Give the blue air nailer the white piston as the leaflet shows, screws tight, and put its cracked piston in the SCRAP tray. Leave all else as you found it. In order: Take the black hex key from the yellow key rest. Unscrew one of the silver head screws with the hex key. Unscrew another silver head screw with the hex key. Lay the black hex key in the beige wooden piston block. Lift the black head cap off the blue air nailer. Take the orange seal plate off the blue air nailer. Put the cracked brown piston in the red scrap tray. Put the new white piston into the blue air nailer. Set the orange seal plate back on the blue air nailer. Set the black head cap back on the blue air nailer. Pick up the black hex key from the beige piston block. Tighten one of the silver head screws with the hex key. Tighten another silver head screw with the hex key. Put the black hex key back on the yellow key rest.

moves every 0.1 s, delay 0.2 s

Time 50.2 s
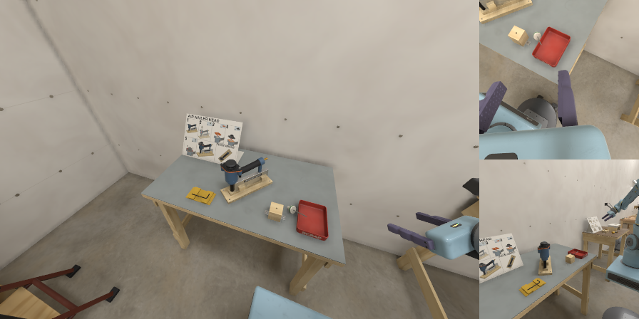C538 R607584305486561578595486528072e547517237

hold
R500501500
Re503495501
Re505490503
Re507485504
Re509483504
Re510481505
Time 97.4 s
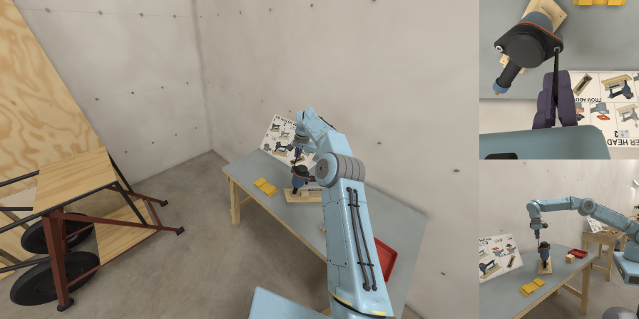C538 R573622414500600500410500544004e569574332

R498501499500448500500
R498501499500449500500
R498501498500450500500
R499501498500449501500
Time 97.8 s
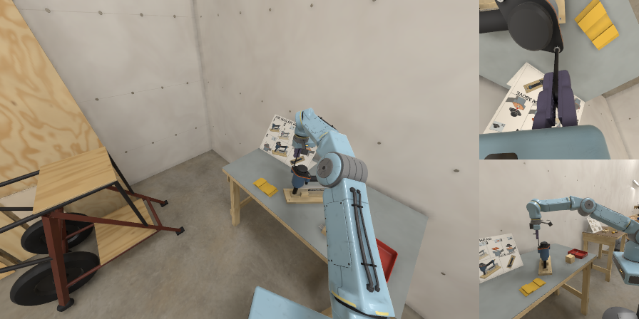C538 R572622414500600500403500478004e570574332

R499501498500448501500
R500501498500449501500
R500501498500449500500e509498498
R501501498500449501500
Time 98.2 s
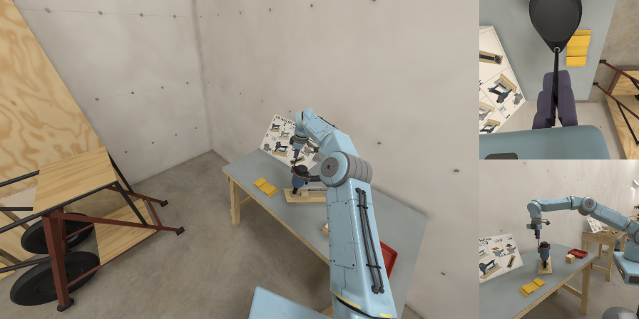C538 R571622413500600500445500416004e572572331

R501501498500449501500
R501501498500448501500
R501500499500459500500
R501497500
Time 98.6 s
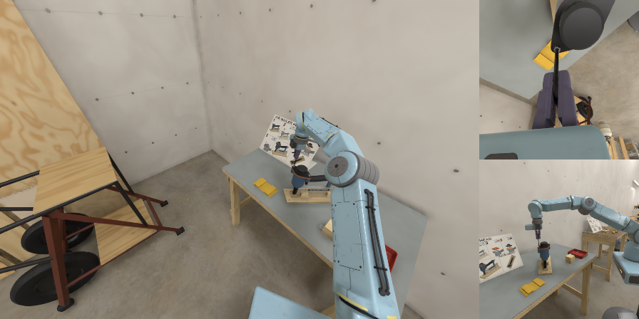C538 R572623412500600501519501402004e575572330

R500495501500507500500
R499495501500531500500
R498498502500546500500
R499500502500552500500
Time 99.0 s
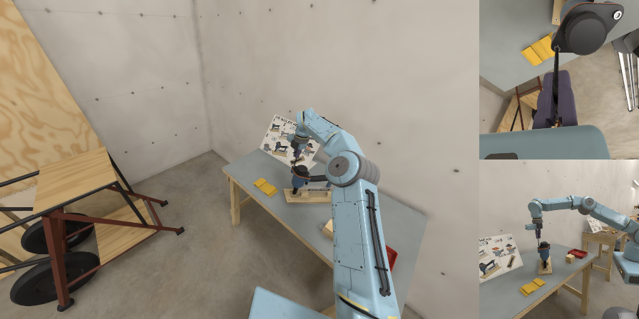C538 R572621412500600500533500406004e575572330

R499500502500552499500
R500500502500553499500
R500500503500553499500e497505502
R501500503500552499500
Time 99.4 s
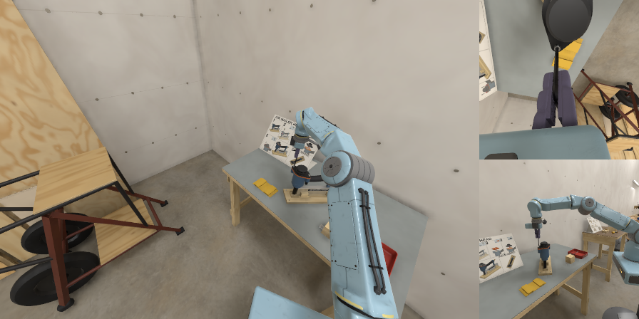C538 R571621412500600500449500414004e572572331

R502500502500552500500
R501500502500553500500
R502500501500553499500
R502501501500552499500
